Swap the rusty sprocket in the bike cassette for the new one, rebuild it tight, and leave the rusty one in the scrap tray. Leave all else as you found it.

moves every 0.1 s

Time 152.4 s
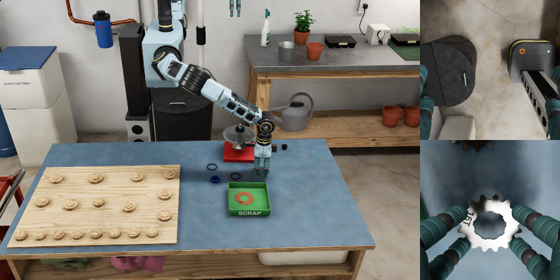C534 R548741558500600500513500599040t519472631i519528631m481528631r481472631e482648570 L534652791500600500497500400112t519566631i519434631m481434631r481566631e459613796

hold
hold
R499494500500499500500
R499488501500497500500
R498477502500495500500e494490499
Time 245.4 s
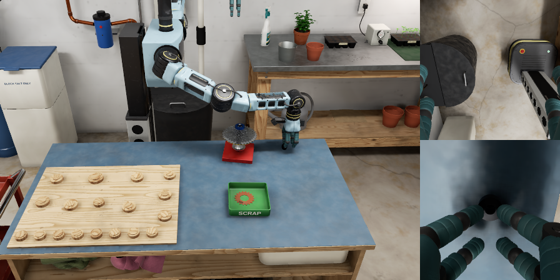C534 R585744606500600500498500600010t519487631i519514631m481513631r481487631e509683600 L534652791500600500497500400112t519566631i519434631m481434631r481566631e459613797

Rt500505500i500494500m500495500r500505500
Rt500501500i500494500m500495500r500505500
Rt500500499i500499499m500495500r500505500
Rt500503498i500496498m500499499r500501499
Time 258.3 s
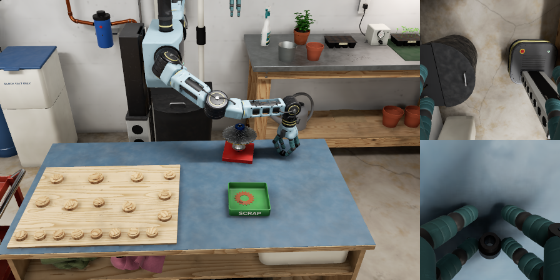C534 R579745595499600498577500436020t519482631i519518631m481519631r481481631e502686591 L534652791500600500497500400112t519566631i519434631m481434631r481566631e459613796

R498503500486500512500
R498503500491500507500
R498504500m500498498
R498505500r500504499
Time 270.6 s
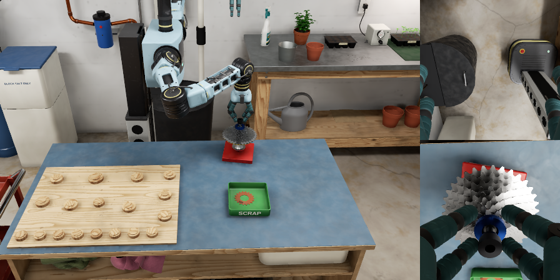C534 R528706601500600500600500500021t519481631i519518631m481519631r481481631e465666562 L534652791500600500497500400112t519566631i519434631m481434631r481566631e460613796

hold
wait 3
R499500499
hold
Rr500503500
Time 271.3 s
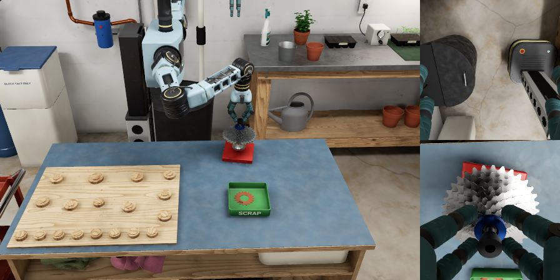C534 R528706601499600500600501500021t519481631i519518631m481519631r481481631e464666562 L534652791500600500497500400112t519566631i519434631m481434631r481566631e460613796

hold
hold
hold
R499500500r500503499
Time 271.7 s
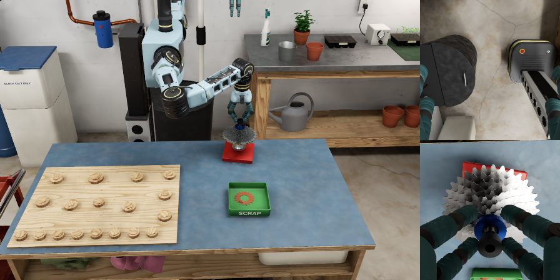C534 R528706601499600500600501500021t519481631i519518631m481519631r481481631e464666562 L534652791500600500497500400112t519566631i519434631m481434631r481566631e460613796

R499501500500500499500
R499502500
R499502500
R499504500
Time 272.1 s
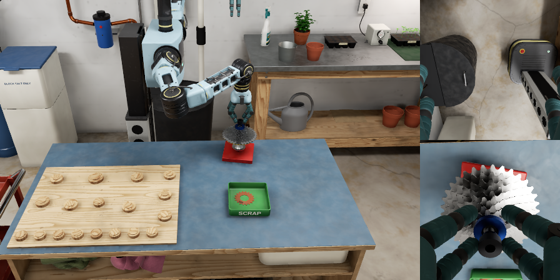C534 R529707601500600500600500500021t519481631i519518631m481519631r481481631e464666562 L534652791500600500497500400112t519566631i519434631m481434631r481566631e460613796

R499505500
R499506500
R499506500
hold
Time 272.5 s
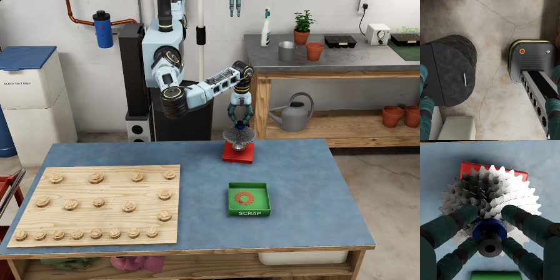C534 R529709601500600500600500500021t519481631i519518631m481519631r481481631e464666562 L534652791500600500497500400112t519566631i519434631m481434631r481566631e460613796

hold
hold
hold
Rt500506500i500495500m500499500r500501500
Rm500499500
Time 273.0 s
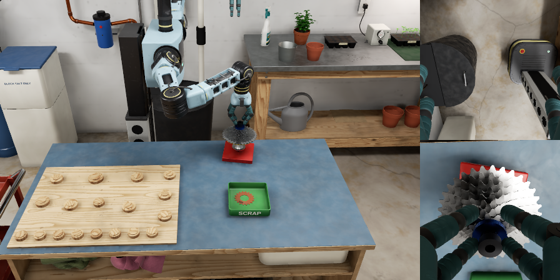C534 R529709601500600500600500500016t519484632i519516631m481519631r481481631e464666562 L534652791500600500497500400112t519566631i519434631m481434631r481566631e460613796

Rt500506500i500495500m500499500
Rt500506500i500495500m500499500
Rt500506500i500495500
Rt500506500i500495500
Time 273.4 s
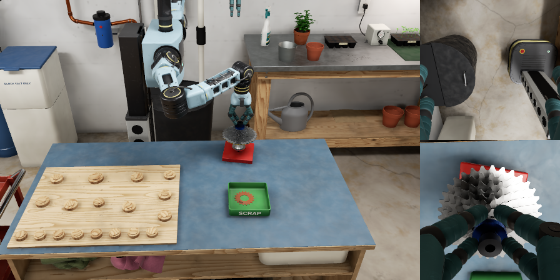C534 R529709601500600500600500500002t519492632i519510631m481519631r481481632e464666562 L534652791500600500497500400112t519566631i519434631m481434631r481566631e460613796

Rt500505500i500495500m500499500
Ri500495500
Rt500504498i500494498m500493498r500508498
Rt500515491i500478487m500475489r500525489
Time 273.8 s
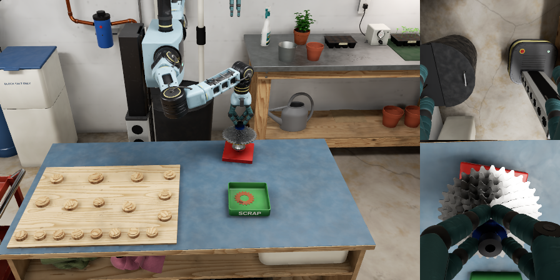C534 R529709601500600500600500500000t519495631i519507631m481518631r481482631e464666562 L534652791500600500497500400112t519566631i519434631m481434631r481566631e460613796

Rt500511494i500485491m500482493r500518493
Rt500503499i500496498m500494498r500506498
R499501500t500501499i500498498m500495498r500505498
R499503500t500501499
R498505500i500497498
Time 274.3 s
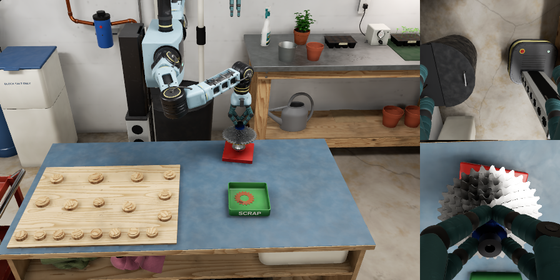C534 R529710601500600500600500500000t519495631i519508631m481518631r481482631e464666562 L534652791500600500497500400112t519566631i519434631m481434631r481566631e460613796

R498506500
R499507500m500495499
R499508500
R499509500
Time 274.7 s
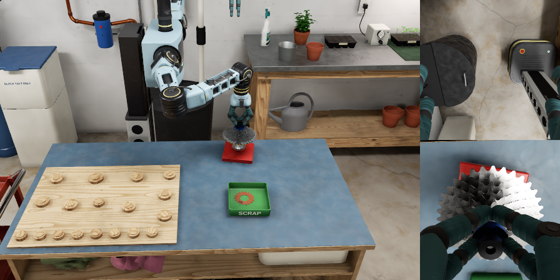C534 R528711601501600499600499500000t519495630i519508630m481519631r481482630e463666562 L534652792500600500497500400112t519566631i519434631m481434631r481566631e460613796

hold
R500506500
R500503500
R500499500
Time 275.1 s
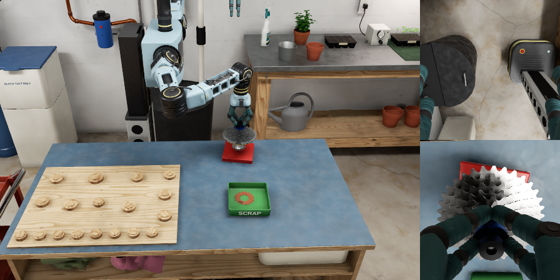C534 R528711601500600499600500500000t519495630i519508630m481519631r481483630e464667562 L534652792500600500497500400112t519566631i519434631m481434631r481566631e460613796

R500496500
R500495500
R499496500
hold
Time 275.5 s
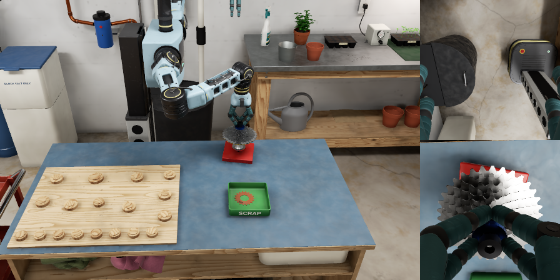C534 R529710601500600500600500500000t519495630i519508630m481518631r481481631e464667562 L534652791500600500497500400112t519566631i519434631m481434631r481566631e460613796

hold
hold
hold
R499502500
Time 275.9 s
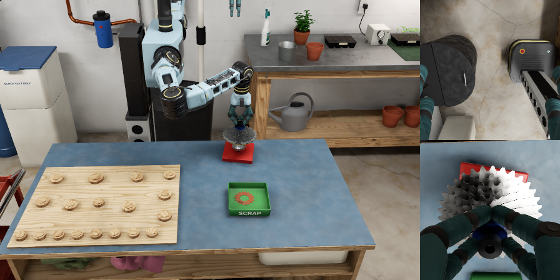C534 R529710601500600500600500500000t519495630i519508630m481518631r481482631e464666562 L534652791500600500497500400112t519566631i519434631m481434631r481566631e460613796

R499504500
R499505500
R499506500
R499507500
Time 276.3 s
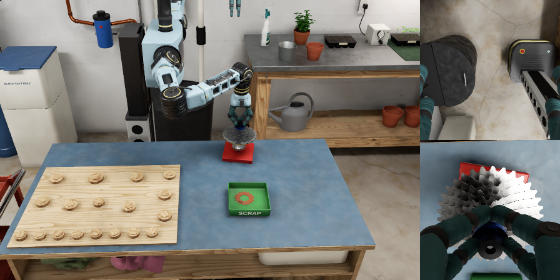C534 R528711601500600500600500500000t519495630i519508630m481519631r481482630e463666562 L534652791500600500497500400112t519566631i519434631m481434631r481566631e460613796

R499509500m500494498
R500510500
R500511500
hold
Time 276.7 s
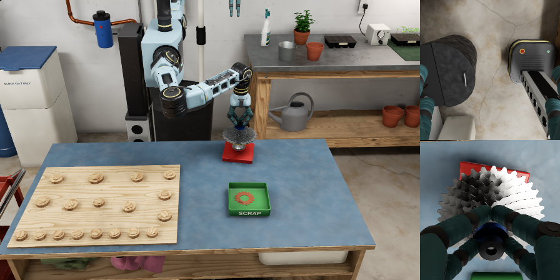C534 R528711601500600499600500500000t519495630i519508630m481520631r481483629e464667562 L534652792500600500497500400112t519566631i519434631m481434631r481566631e460613796

hold
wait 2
R500507499
R500504499
R500501499
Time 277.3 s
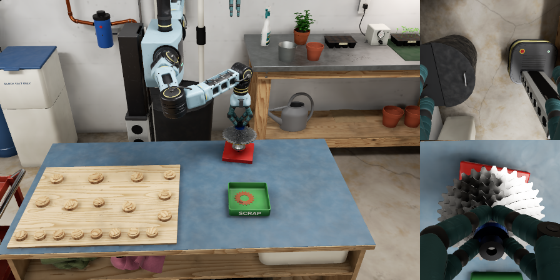C534 R528711601500600499600500500000t519495630i519508630m481520631r481483629e464667562 L534652792500600500497500400112t519566631i519434631m481434631r481566631e460613796

R500499499
R500498499
R499497500
R499498500
